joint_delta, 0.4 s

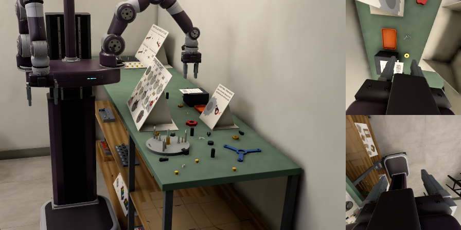R joints -7 -2 39 120 0 24 7, 313 -155 173, 0 0 -100, 0 -100 0, 94. L joints 88 22 24 94 1 40 -94, 80 589 192, 1 0 -100, -10 -99 0, 44. Torso joints 792. Base. Camera 2109 -197 756, -89 31 -34, 31 95 4

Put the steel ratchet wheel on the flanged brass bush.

R500500500500498500502500 L650612473384490530343500 B500500500
